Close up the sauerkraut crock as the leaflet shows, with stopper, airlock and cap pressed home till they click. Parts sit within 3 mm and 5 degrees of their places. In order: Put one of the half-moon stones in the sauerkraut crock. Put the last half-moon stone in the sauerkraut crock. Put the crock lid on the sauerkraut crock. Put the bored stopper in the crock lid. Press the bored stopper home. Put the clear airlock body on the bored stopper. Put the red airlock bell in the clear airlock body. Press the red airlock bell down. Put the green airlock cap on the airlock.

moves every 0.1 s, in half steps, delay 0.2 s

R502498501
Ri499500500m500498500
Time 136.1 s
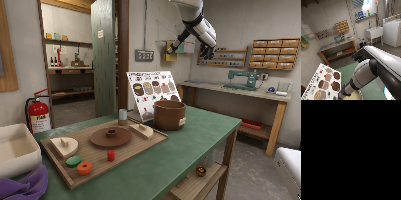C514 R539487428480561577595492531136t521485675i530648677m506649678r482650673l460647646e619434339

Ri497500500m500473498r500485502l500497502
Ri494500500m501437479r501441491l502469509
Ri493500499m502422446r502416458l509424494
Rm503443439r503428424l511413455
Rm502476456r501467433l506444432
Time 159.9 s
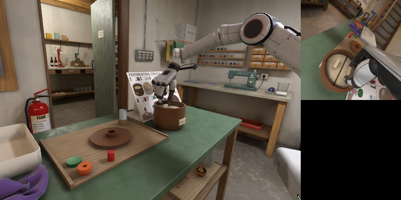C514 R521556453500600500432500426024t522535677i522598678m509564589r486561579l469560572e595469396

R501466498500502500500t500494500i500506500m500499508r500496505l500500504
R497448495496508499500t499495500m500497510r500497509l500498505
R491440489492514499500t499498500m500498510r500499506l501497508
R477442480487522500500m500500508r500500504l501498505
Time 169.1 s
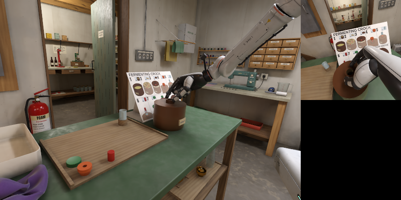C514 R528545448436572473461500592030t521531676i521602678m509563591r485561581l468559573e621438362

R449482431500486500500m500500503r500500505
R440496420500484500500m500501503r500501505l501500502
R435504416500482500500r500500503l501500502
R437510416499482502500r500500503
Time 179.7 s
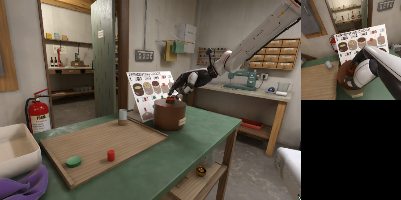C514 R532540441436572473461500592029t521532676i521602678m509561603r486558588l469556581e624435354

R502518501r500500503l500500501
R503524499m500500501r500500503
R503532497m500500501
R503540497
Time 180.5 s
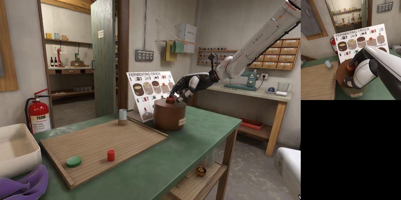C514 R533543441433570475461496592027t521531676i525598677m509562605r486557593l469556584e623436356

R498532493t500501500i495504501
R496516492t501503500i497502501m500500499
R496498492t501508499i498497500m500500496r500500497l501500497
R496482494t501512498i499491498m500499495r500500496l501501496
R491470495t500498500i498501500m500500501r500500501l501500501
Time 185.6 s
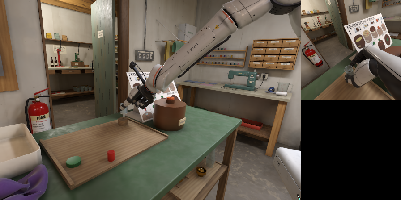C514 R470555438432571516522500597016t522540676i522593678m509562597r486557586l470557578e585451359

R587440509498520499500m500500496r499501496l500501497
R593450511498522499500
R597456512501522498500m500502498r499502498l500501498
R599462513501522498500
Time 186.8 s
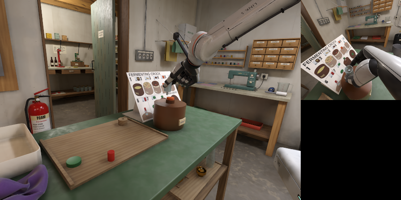C514 R525527446443571541559501581017t522540676i521593678m510564590r485560580l469559572e621434343

hold
hold
hold
R501500498503500499500t501519495i503482495l501500501
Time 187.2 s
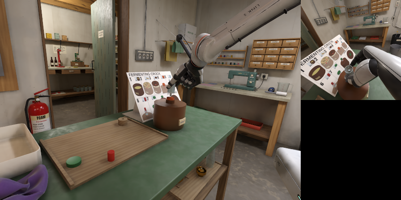C514 R528529447444572542560500580017t522540676i521593678m510564590r485560580l469559572e622434342

R501502498505500497500t502528491i505472490
R501506498t502529491r500501500
R501508498t502530491i504470490
R502510501t503530490r500501499
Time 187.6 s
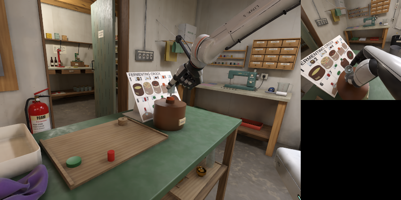C514 R528529447445571543560498580016t521541676i522593678m509564590r485560580l469559573e621434343

R502510501t503531490m500500499l500500499
R502510501
R501508498
R501508498
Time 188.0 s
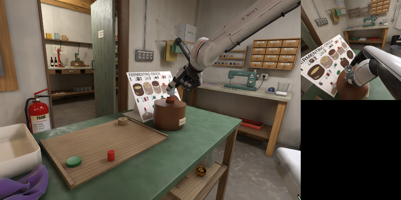C514 R528532447445571543560498580016t521541676i521593678m510564589r486561580l469559572e620434343

R502508501
R502508501
R502508501
R503508499
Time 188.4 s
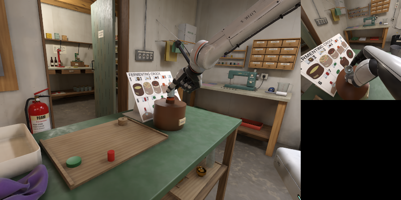C514 R528534447445571543560498580016t521541676i521593678m510564589r486561579l468559572e619435344

R503510499
R500508500
R500512500
R503514499
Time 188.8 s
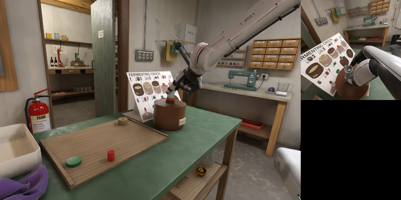C514 R528536447445571544560498580016t522541676i521593678m510564589r486561579l468559572e618435345

R503518499
R500522500
R500524500
R500526500
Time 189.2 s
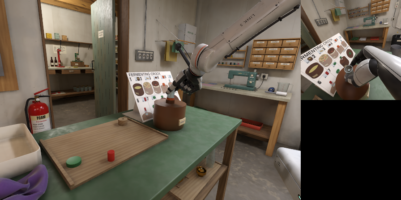C514 R528536447445571544560498580016t523541676i521593678m510564589r486561579l468559572e618435345

R500530500
R499500502498500499500
R499498502
R499502502
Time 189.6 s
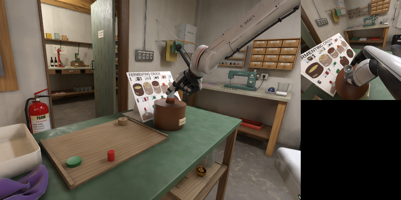C514 R528537446444570544560497580016t524541676i521593678m510564589r486561579l468559572e617435345

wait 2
Rt502530491
Rt501520494i503480494
R502500501t500505499i501495499
R502498501t500499500i500501500
Rt500499500i500501500
Rt500499500i500502500
Rt500498500i500502500
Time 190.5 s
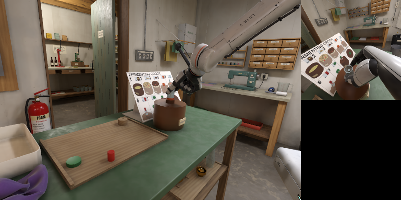C514 R528536447445571544560498580019t523539676i521595678m510564589r486561579l468559572e618435345

Rt499494500i500505500m500499504r500499502l500499502
Rt499493500m500498509r501495505l502496504
R501494498t499496500m500497511r500499507l501499506
R501480498t499499500m499499510r500499505l502497506
R501466498m499500503r500499503l501499508
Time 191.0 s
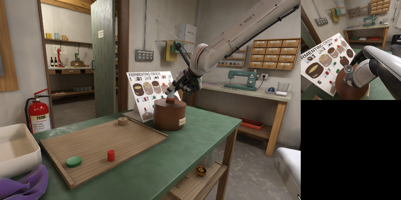C514 R528536447445571544560498580027t522533676i521600678m510562595r486558583l469557575e618435345

R499456496m500500503r500501505
R492454487m500500503r500501505
R477462467499498497500r499501504l500500502
R463476446499494497500m500501503l500500501
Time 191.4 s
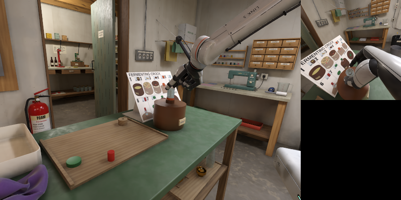C514 R528528446445571544560498580027t521533676i521601678m509561602r486558589l470555583e621434343

R450492427500492500500r500499502
R443508416499492502500
R438520413498492499500
R439526415498490499500r500499501
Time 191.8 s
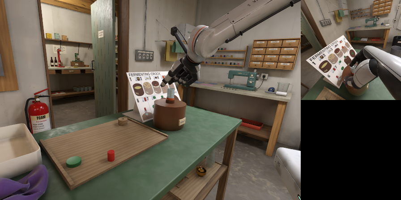C514 R519524433444571541557497582027t521533676i521601678m509561605r486558593l469555585e623434340

R440530413497490501500
R441534416497490501500
R441536416497488501500
R443540416497488501500
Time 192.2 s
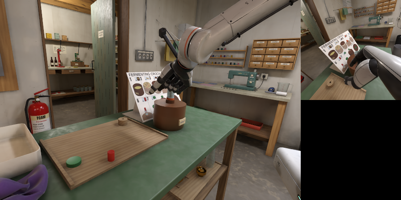C514 R506530414442572538553498585027t521533676i521601678m509561605r486557594l470555585e617435339

R443542416497488501500
R444544419498488499500
R444546419498488499500
R447550422497490501500
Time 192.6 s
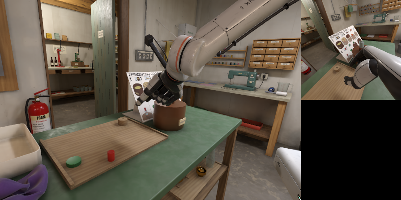C514 R495538397439572534547498588027t521533676i521601678m509561605r486557594l470555585e607437338

R447552424497490501500
R450554427497490501500
R452560428497490501500
R456564435497490501500
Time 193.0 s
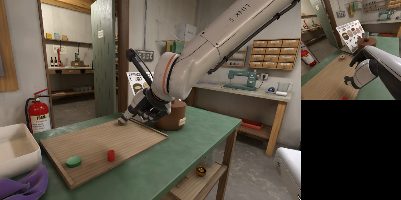C514 R481550377437572529540499592027t521533676i521601678m509561605r486557594l470555585e594442334

R464564448497492501500
R479554468497494501500
R491544482
R498538493
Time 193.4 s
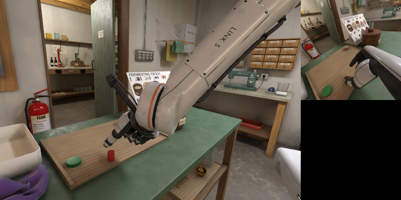C514 R472564364436573525536499593027t521533676i521601678m509561605r486557594l470555585e581450328

R502528501
R502518501
R504508501
R504502501
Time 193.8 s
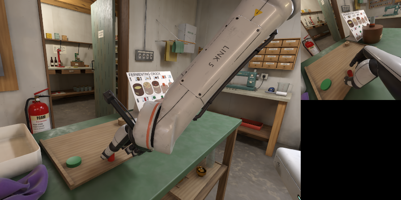C514 R471572362435573524534500594027t521533676i521601678m509561605r486557594l470555585e576454327

hold
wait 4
R503496503
hold
hold
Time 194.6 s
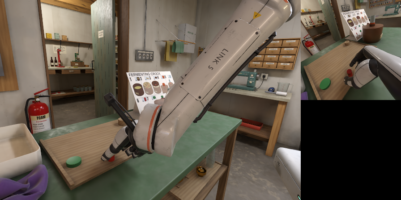C514 R471573362435573523534500594027t521533676i521601678m509561605r486557594l470555585e575454327

R502500501t500501500i500499500
R501502498t500505500i500495500
R501502498
Rt500504500i500495500
Rt500504500i500495500
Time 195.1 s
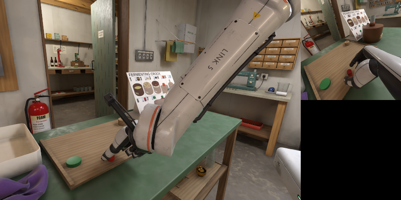C514 R471573362435573523534500594025t522534676i521600678m509561605r486557594l470555585e575455327

Ri500495500
Rt500503500i500494500
Rt499504500i500494500
Ri500494500
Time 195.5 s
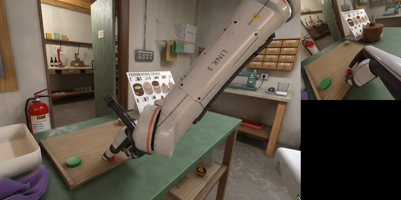C514 R471573362435573523534500594017t522539676i522594678m509561605r486557594l470555585e575455327

Rt500504500i501494500
Rt500504500i501494500
Rt500504500i501494500
Rt500502499i500496498r500500499
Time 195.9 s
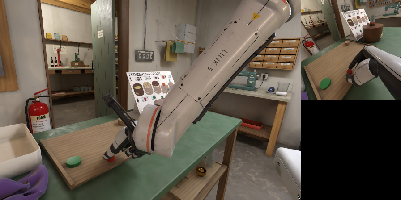C514 R471573362435573523534500594010t521543677i522587678m509562605r486557594l470555585e575455327

Rt501506498i501493497m500500497r500500497l501501497
Rt501509497i501492497m500499495r500500496l501501496
R503496503i501493498r500500496
R505480504m500500495r500500496l501501496
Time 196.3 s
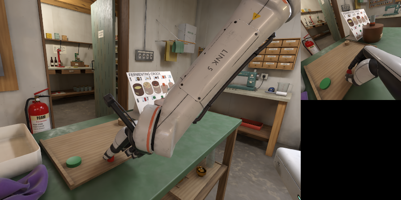C514 R471573362435573523534500594008t521543677i522584678m509562605r486557593l470555584e575455327

R508464509i501492498m500500495r500500496
R519450525r500501496l501501497
R534444545m500500496r500501496l500501497
R544440560500502500500m500500496r500501496l500501497
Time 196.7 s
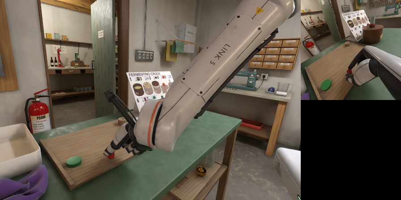C514 R472569363435572523534500594007t521545676i522584678m509562598r486557588l470557579e577453327

R553438572500504500500
R554442574500504500500m500500496r499501496l500501497
R556442579502504501500
R556446579500506500500m500501497r499502498l500501498
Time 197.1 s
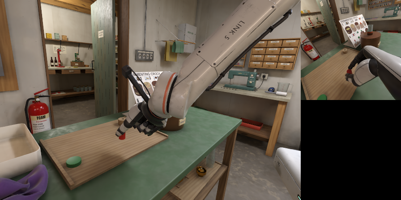C514 R480557375435573524535501594007t521545676i522584678m510562594r486558583l470558575e590444333

R558446580
R558448580503506499500m499502498r500502499
R558450580503506499500
R557452577
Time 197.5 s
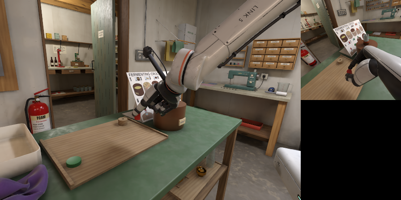C514 R490546391436573525537501593007t521545676i522584678m510562590r486559580l469559573e605437338

R558452580502506501500
R560454582
R558456582500506500500
R560458580501506498500
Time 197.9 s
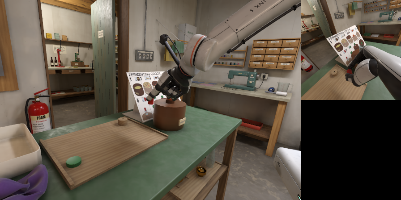C514 R504534411437572527540501592008t521545676i522584678m509564589r486561580l469559573e619434339

R560458582503506499500
R558464580
R556468579502504501500
R551478569500506500500
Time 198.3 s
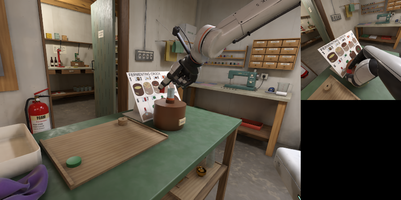C514 R517525429438573529542500591008t521545676i522584678m509564589r486561580l469559573e628433338

R540492553
R523506533
R510514514
R503510503
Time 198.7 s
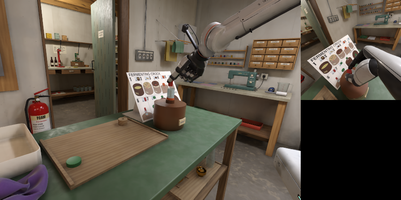C514 R528521445438573529544501590008t521545676i522584678m509564589r486561580l469559573e630433337

hold
hold
R500500500
hold
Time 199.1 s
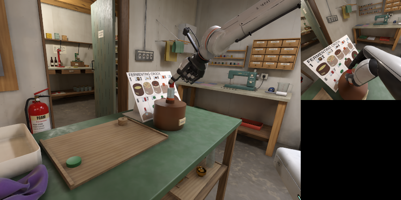C514 R529523447438573530545501589008t521545676i522584678m509564589r486561580l469559573e629433338

R501502503
R501506503
R500514500
R500520500
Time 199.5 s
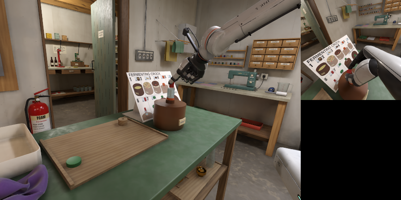C514 R529523447439573531545500589008t521545676i522584678m509564589r486561580l469559573e629433338

R500524500
R503522499
R503512499
hold
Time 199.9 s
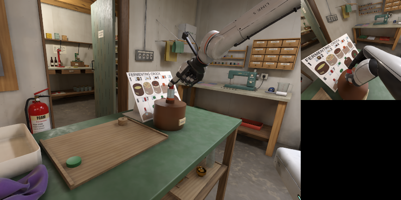C514 R529527447439573530545500589008t521545676i522584678m509564589r486561580l469559573e627433340

hold
Rt500506499i500496499
Rt500494502i499513503m500499502
R500502500500500500500t499470504i498533504m500501505r500499502l501499502
R500500500t498452502i498544502m500496509r500497509l500500504
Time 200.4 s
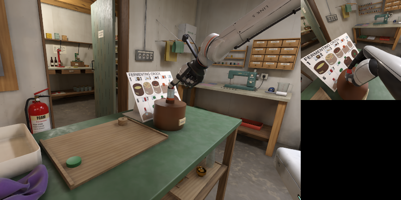C514 R529529447438573531545500589009t521544676i522584678m509564589r486561580l469559573e627433340

Rt501452498i499548496m500499507r500498507l501497508
Ri501531495m500499511r500498510l502496507
Rt501484496i501519495l501497507
Ri501507498m500500506r500499504
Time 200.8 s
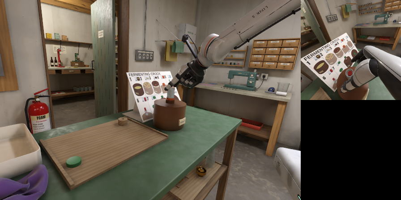C514 R529529447438573531545500589073t520501679i520629681m509561597r486558587l469558577e626434340

Rr500500502
Rl500500501
Rr500500501
R501496498
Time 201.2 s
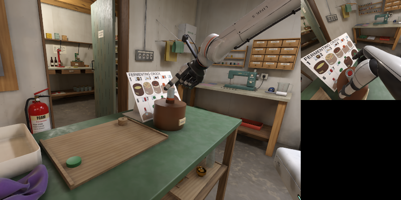C514 R529529447438573531545500589098t521485675i521648676m509562605r486557593l470555584e626433340

R499484491
R492474480
R478474457
R466486436
R465500434
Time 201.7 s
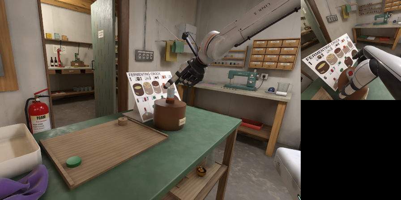C514 R528526445438572531545500589099t521485675i521648676m509562605r486557593l470555584e628433339

R468510441
R479518462
R490520480
R498514493
